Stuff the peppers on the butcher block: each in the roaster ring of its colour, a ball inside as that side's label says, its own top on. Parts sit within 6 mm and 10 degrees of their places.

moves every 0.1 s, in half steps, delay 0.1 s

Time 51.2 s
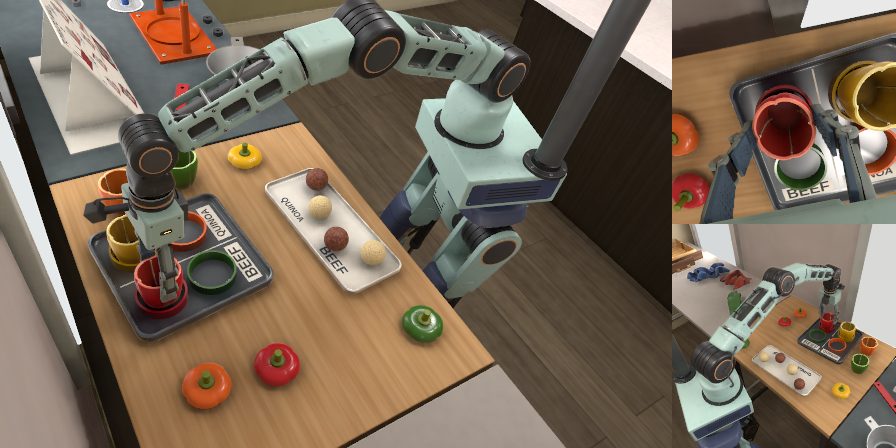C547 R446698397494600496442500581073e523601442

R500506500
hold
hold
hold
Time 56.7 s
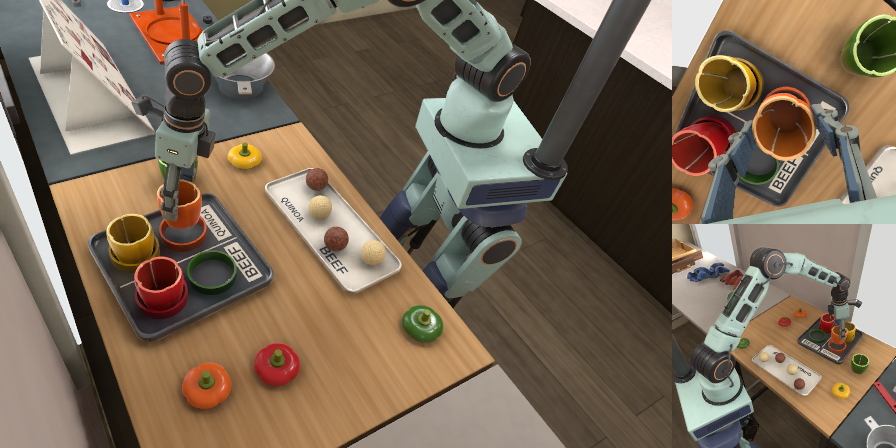C547 R448687436487599502516500599073e533576452

R500536500
R500544500
R500542500
R502530500
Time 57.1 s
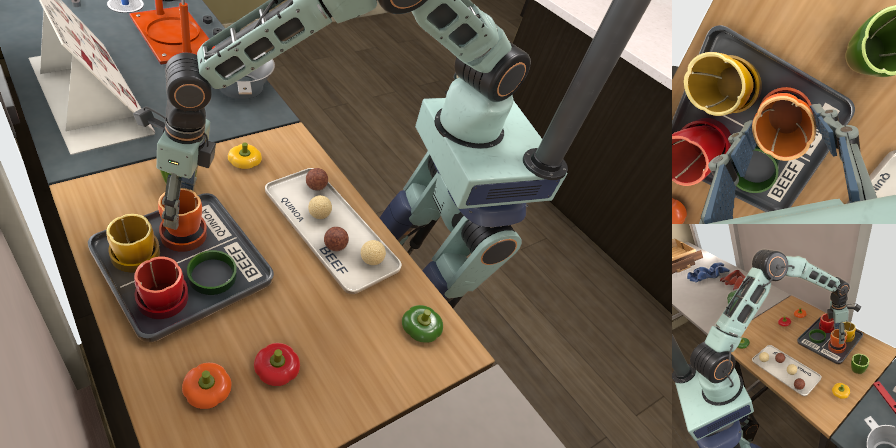C547 R448694436487599502516500599073e531579451

R500516500500500500517
hold
hold
hold
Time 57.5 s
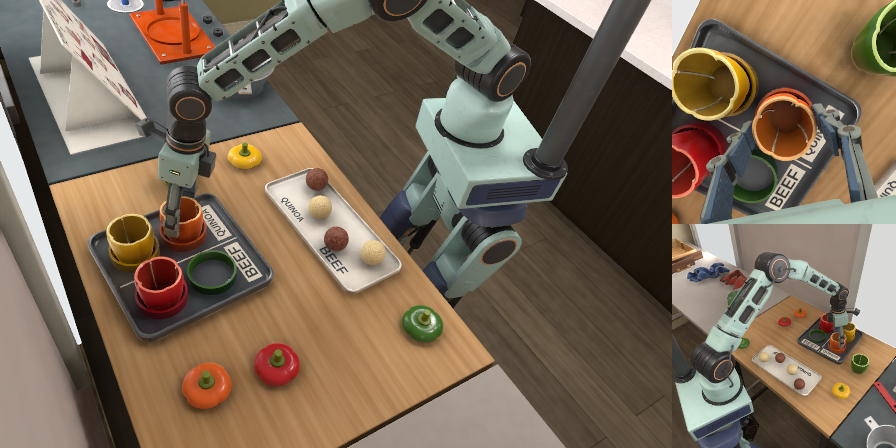C547 R448699436487599502516500599081e529581451

hold
hold
R500482500
R499462504500498500500
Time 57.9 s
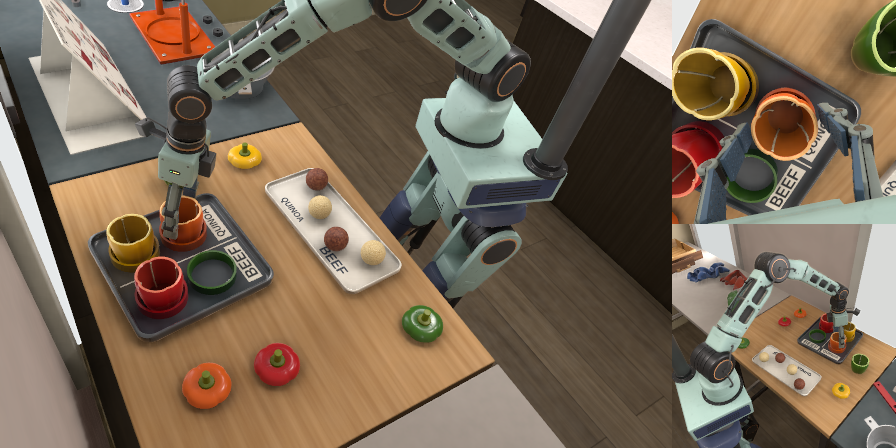C547 R448698436487599502516500599090e530581451

R494448523500490498500
R487446548501482494510
R482456574499476492500
R479472590500472490500
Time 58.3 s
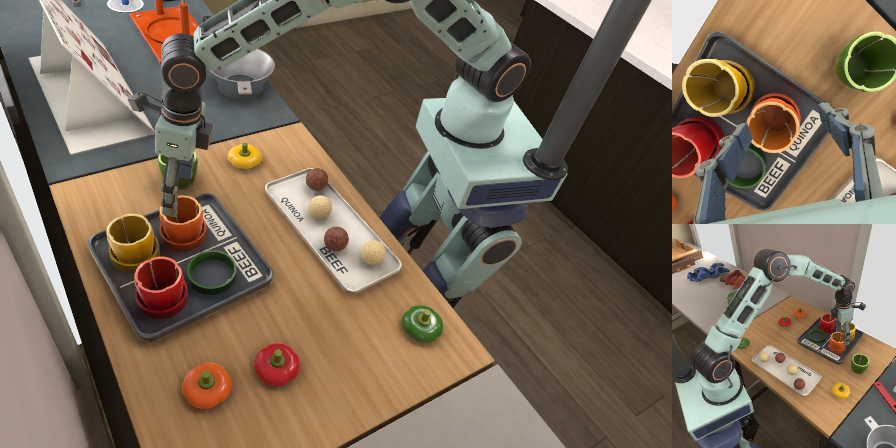C547 R447687443489599502506499600096e531577456

R476484599500468490500
R476494599500470490500
R479500594499472492500
R481508580501474492500
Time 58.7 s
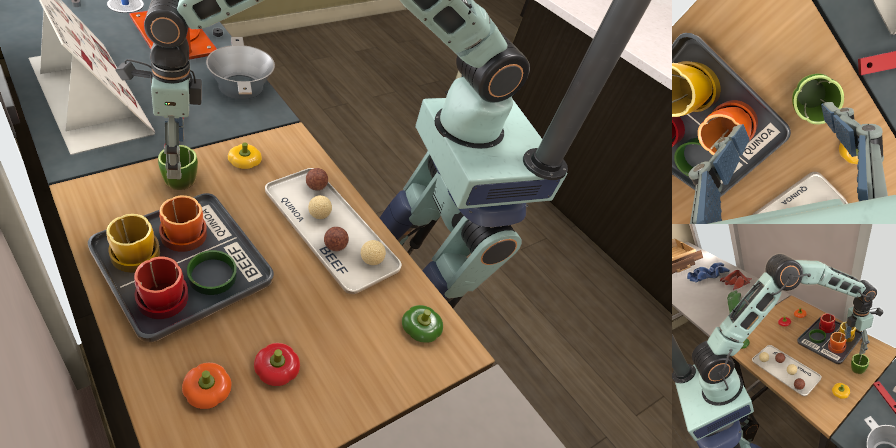C547 R441684465496600500484500599100e525577469

R485518558501480494500
R492522533501488496500
R497514516500494498500
R499504504
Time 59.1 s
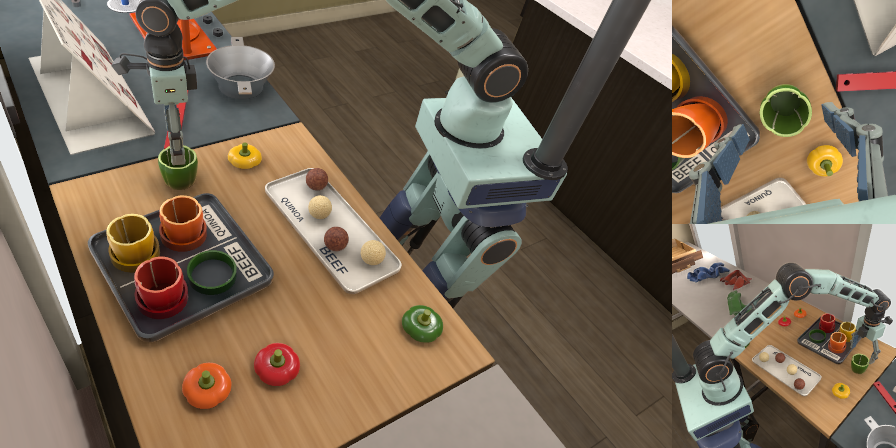C547 R439688476500600500470500596100e519582477

hold
hold
R500524500
R500548500
R498556500
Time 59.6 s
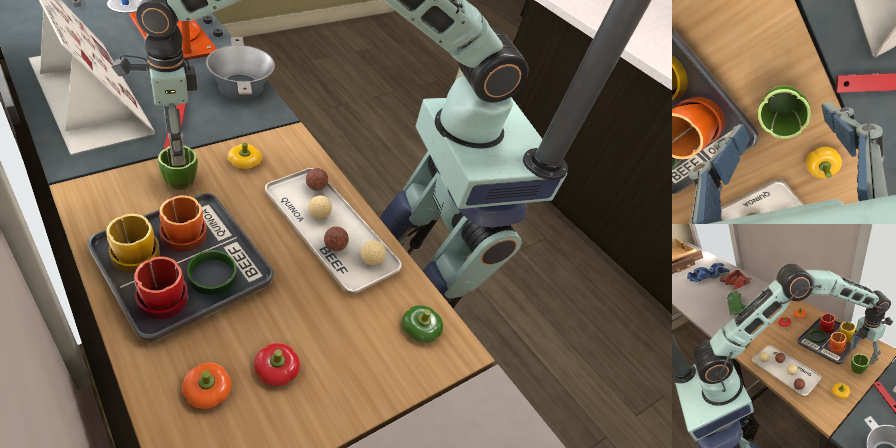C547 R439690476500600500470500595100e518583477

R500550500500500502471
R500536500
R500516500
R500504500
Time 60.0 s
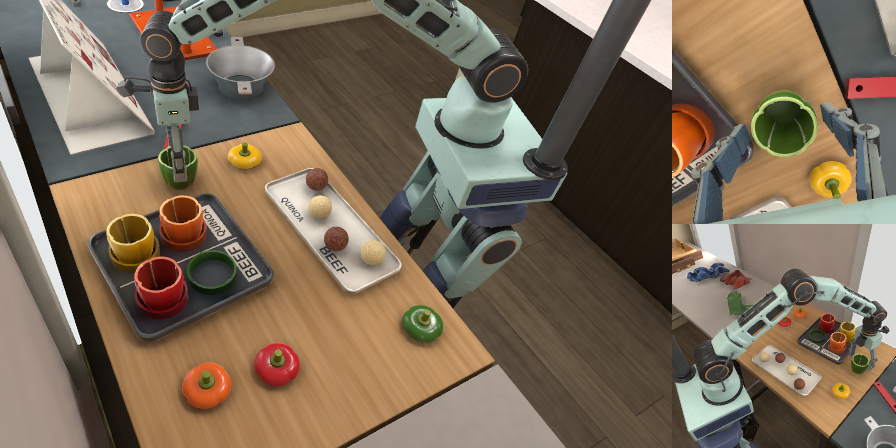C547 R439700476500600500470500595092e515587477

hold
hold
hold
hold
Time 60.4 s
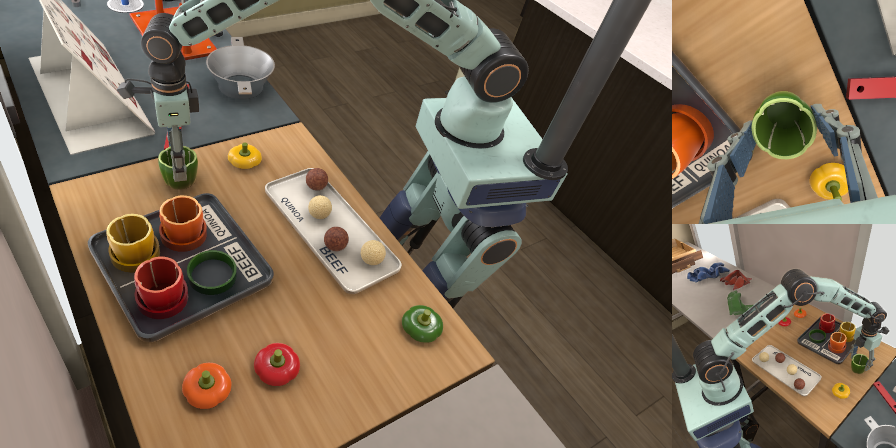C547 R439701476500600500470500595074e515587477

R500502500500500500496
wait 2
R500482500
R501458496500502500500
R507434483500506500500
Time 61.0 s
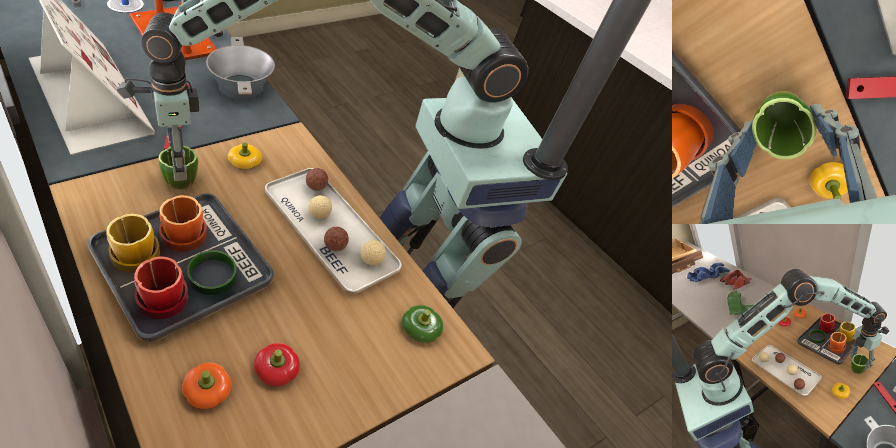C547 R439700476500600500470500595073e516587477

R514422466500508500500
R525422444500510500500e539458466
R532434427500510500500
R537448411500510498500
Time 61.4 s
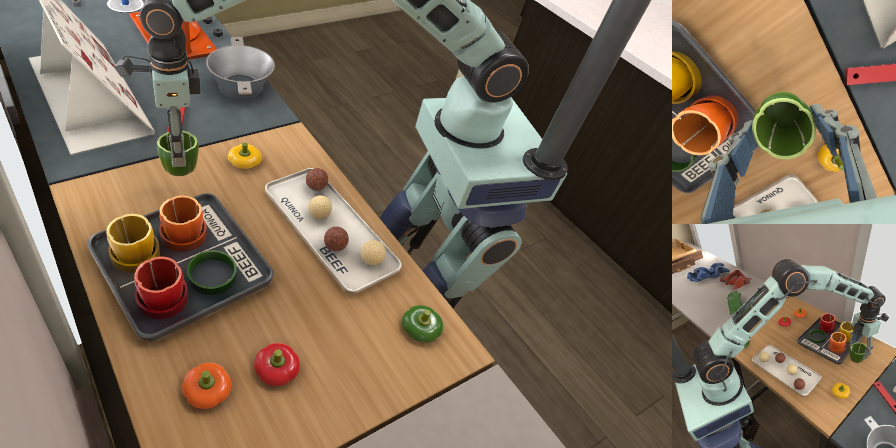C547 R442684469499600499476500597073e522578473

R540460406500512498500
R542474404500512498500
R540480404500510500500
R540490402500510500500
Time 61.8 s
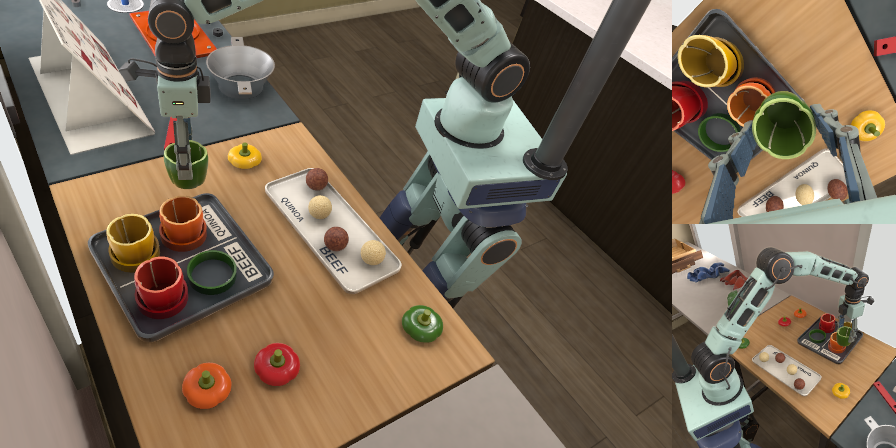C547 R451675448500600500484500599073e531572464

R542500402500510500500
R542512402498510500500
R540524406498512500500
R533540419500510498500
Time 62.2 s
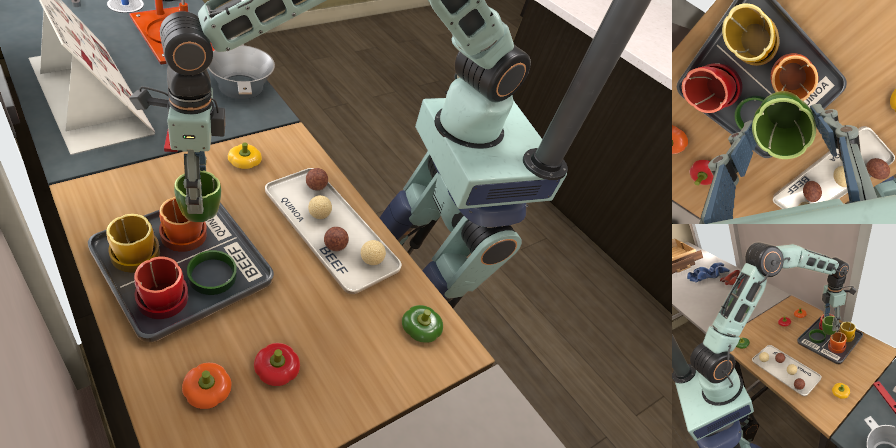C547 R460675427499600500492500600073e537572455

R526550436500508500500
R517550461498506500500
R507540483498504500500
R503522496
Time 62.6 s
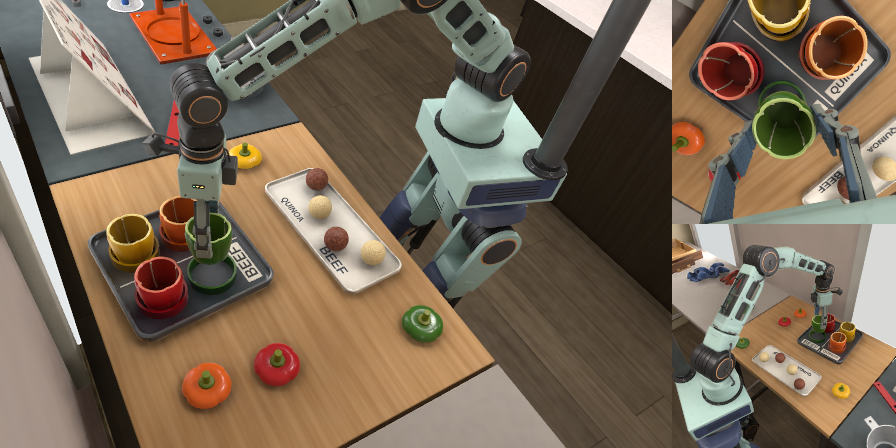C547 R466685412500600500499500600073e537576447

R500506500
hold
hold
R500520500
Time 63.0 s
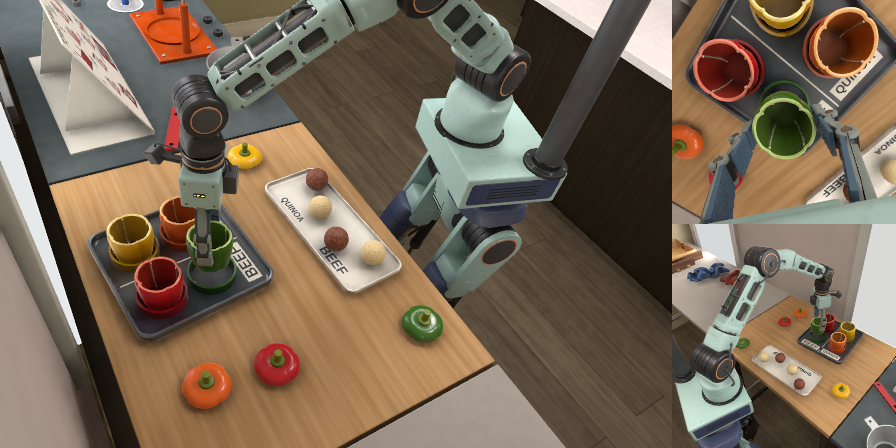C547 R466688412500600500500500600073e536578446

R500540500
R500546500
R500540500
R500528500
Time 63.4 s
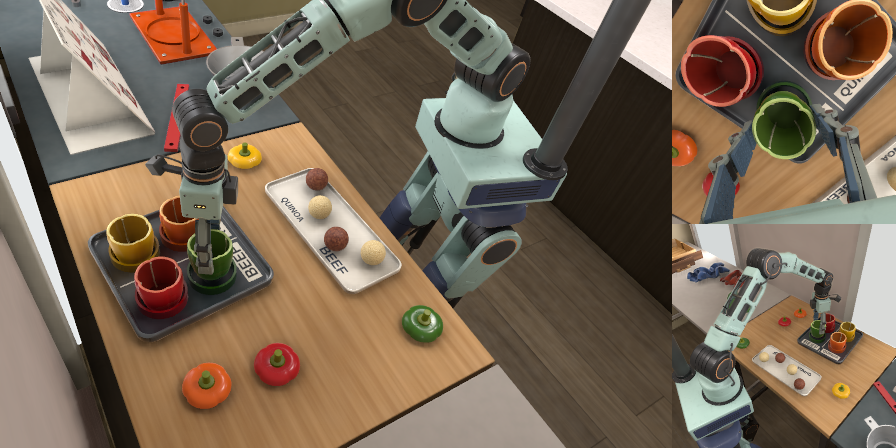C547 R466695412500600500500500600073e534581445

R500516500500500500517
R500506500
hold
hold
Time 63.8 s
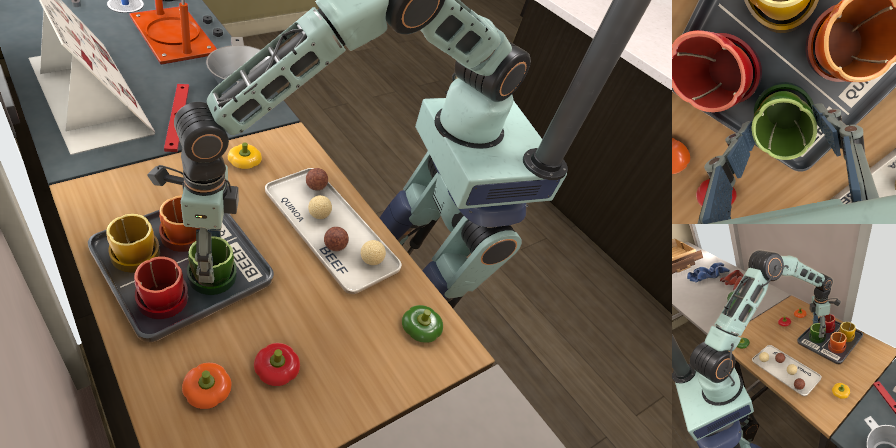C547 R466699412500600500500500600084e533583444

hold
hold
R500482500
R504462503
R524454511500494500500
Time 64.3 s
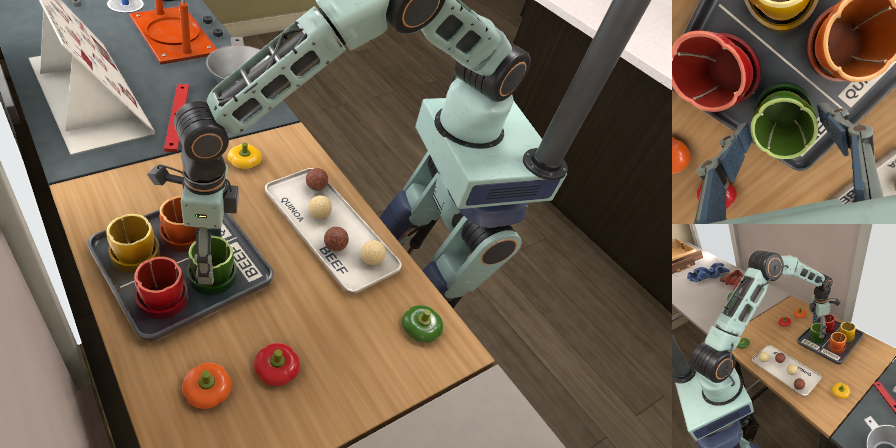C547 R466698412500600500500500600090e534582444

R551456522500488502478
R574466530500482502500
R587478536500480502500
R594490542500480502500
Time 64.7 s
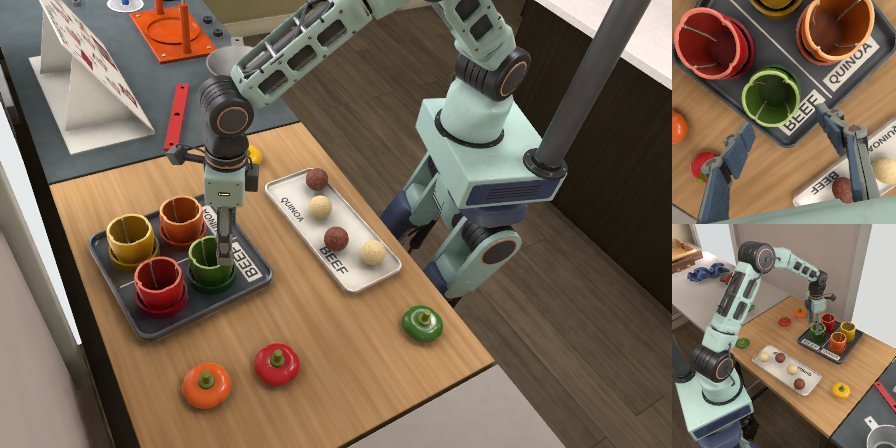C547 R476688416499600499491501600078e542570449

R596494542500480502500
R594498540502480502500
R592502539502480502500
R596504540500480500500
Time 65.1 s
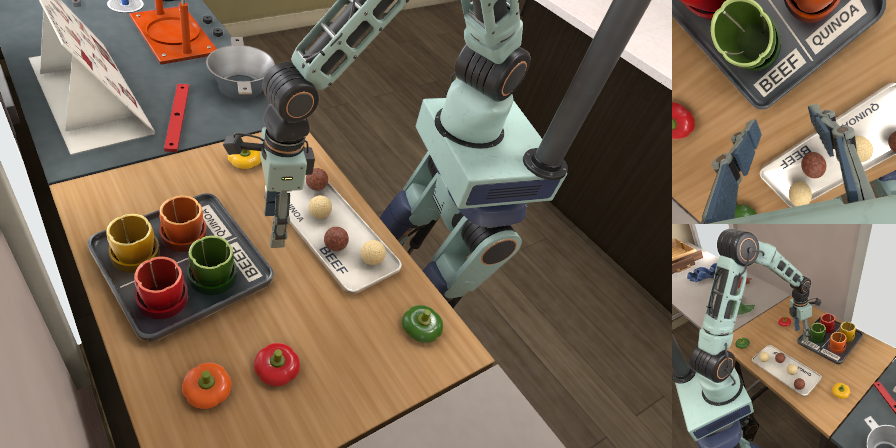C547 R497687425496600498476501597068e556557458

R594506540500480500500
R585512536500482500500
R575518532502484500500
R555520524502488500500
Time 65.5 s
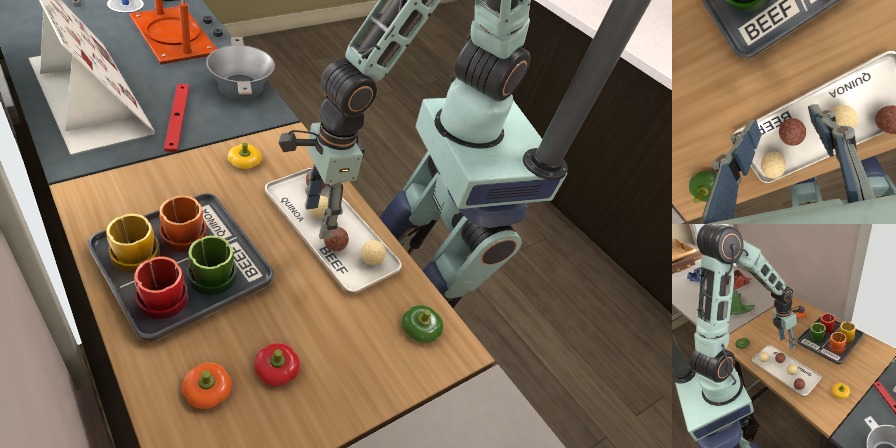C547 R517689433494600497462501592068e567550467

R534520514500492500500
R515514507500494500500
hold
R500500500
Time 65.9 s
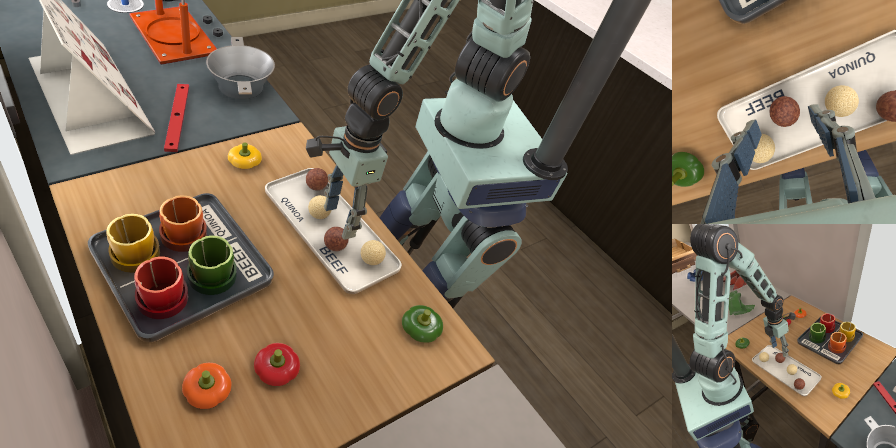C547 R525692437493600497455500589068e569549468

hold
R500504500
R500526500
R500550500
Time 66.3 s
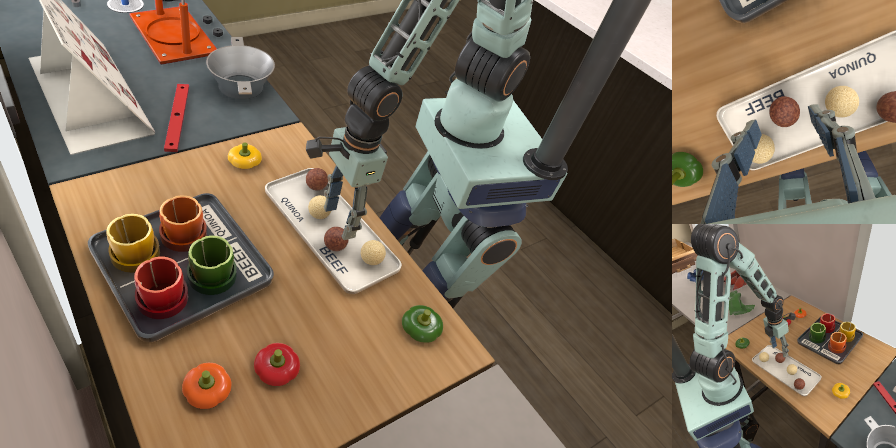C547 R525693437493600497455500589068e569549468

R498560500
R498554500500500500478
R500534500
R500516500
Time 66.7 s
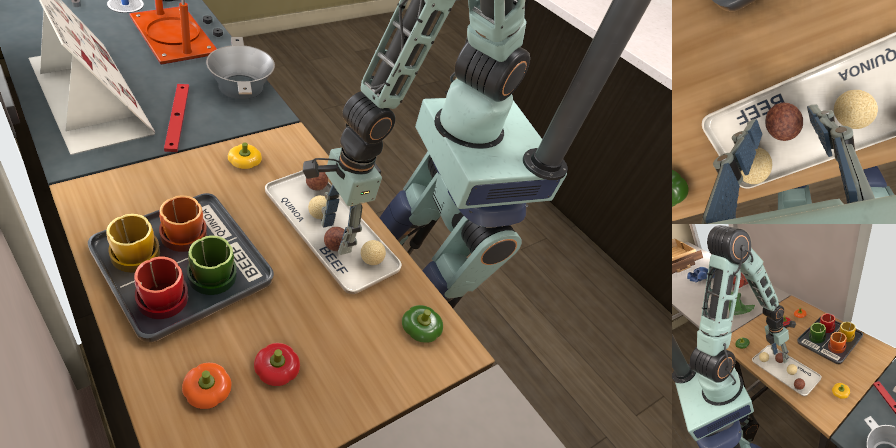C547 R525705437494600497455500589061e560555460

hold
R500502500500500500495
hold
hold
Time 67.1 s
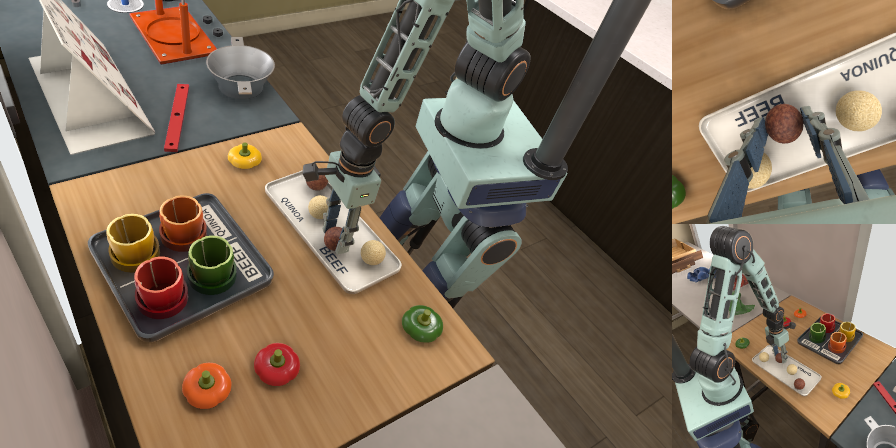C547 R525706437494600497455500589048e558556459

R498484498
R489466494e528484513
R464454483e520488512
R442454471500498500500e503496507
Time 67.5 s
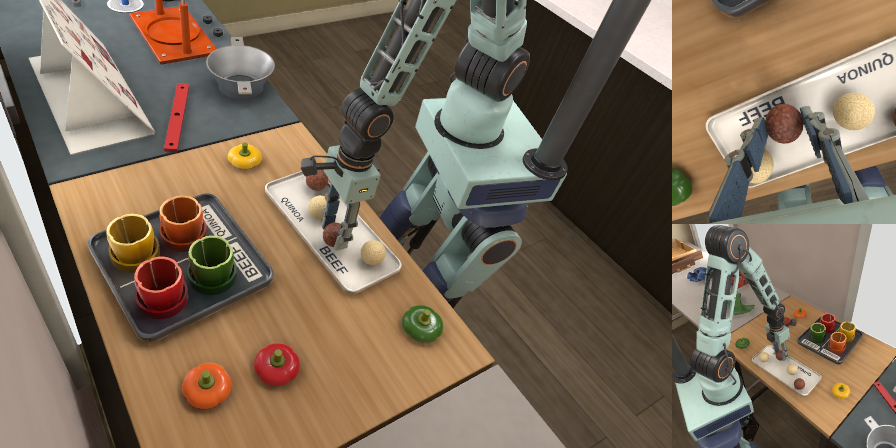C547 R524701436494600497455500589047e561554461

R422456461500496500500e490504498
R416460458
R415462456500498500500
R413464455500498502500
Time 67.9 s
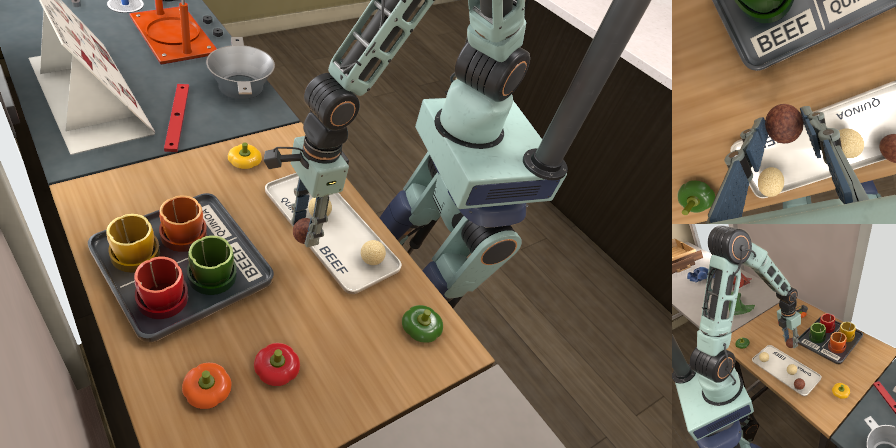C547 R507692428495600497453500588047e560555460

R409466455500496502500
R413468455
R409470453498498502500
R409472453498498502500
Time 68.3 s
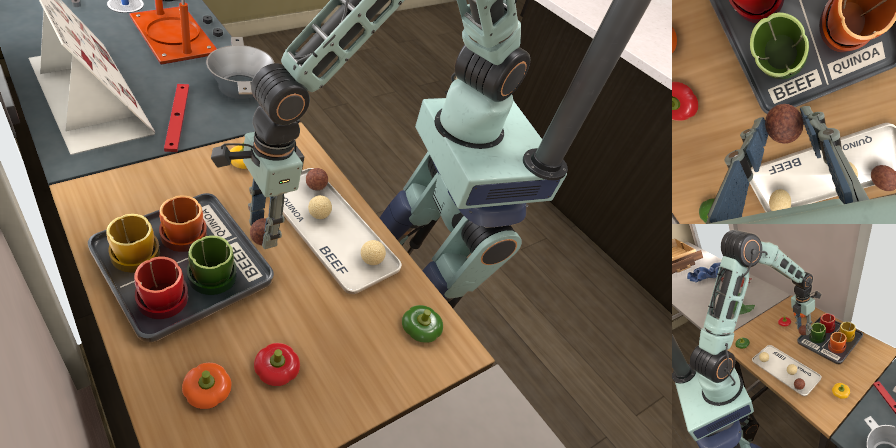C547 R487684418495600497451500587047e552560456

R407474454500496502500
R407476452
R407480452498498502500
R407486452498498502500
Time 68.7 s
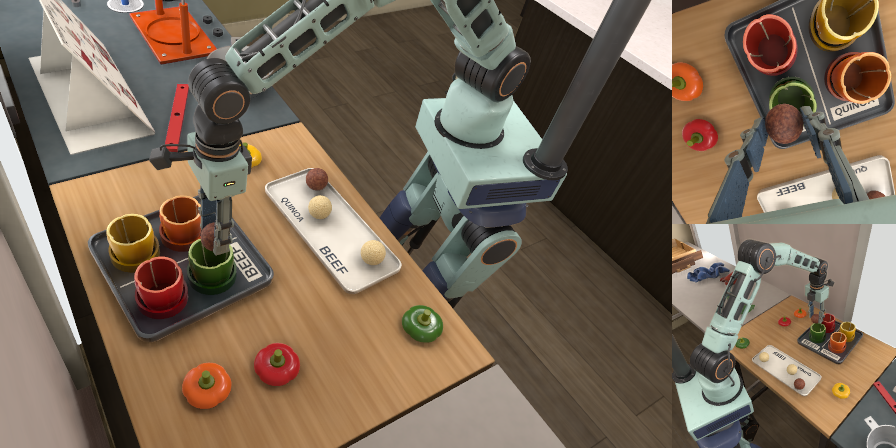C547 R467679407495600497449500586047e541570451

R411492455
R424502460499498504500
R445512469497496504500
R467520482
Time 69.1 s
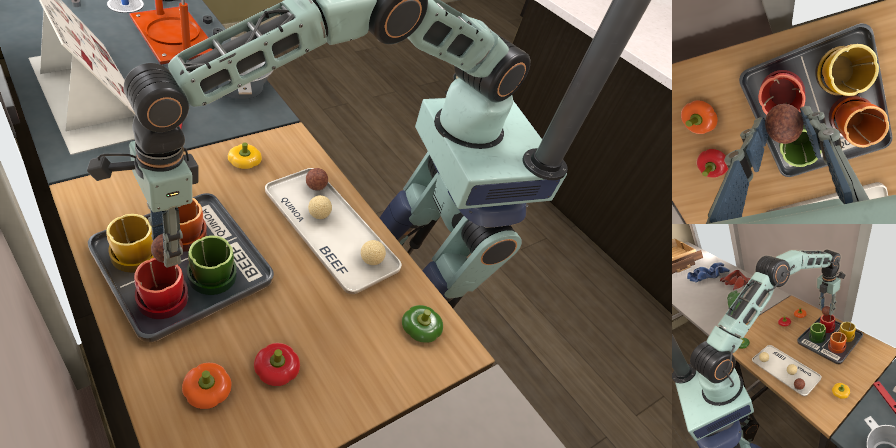C547 R450678398495600497448500585047e528588445

R485512493
R496502497
hold
hold
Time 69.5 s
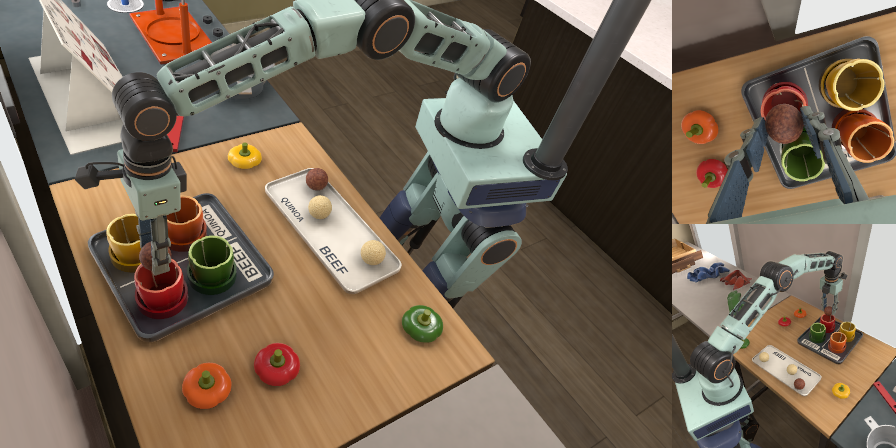C547 R447681397494600496447500585047e525594444

R500518500
R500536500
R500544500
R498538500
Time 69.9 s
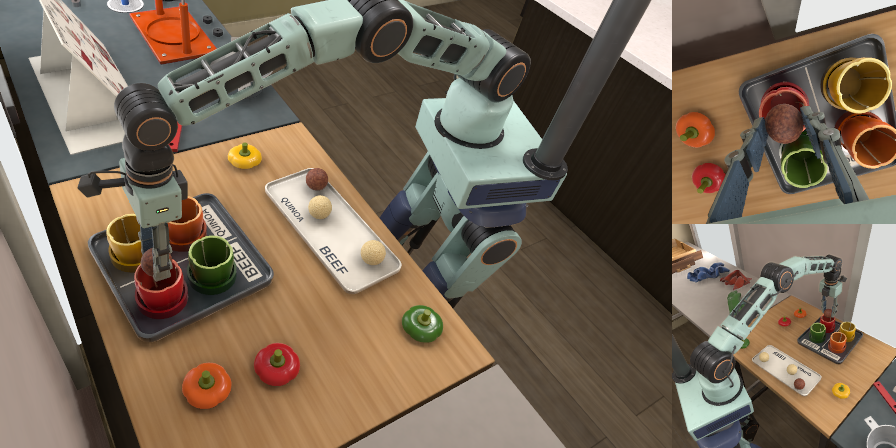C547 R447686397494600496447500585047e524595444

R500528500
R500518500500500500510
R500506500500500500509
hold
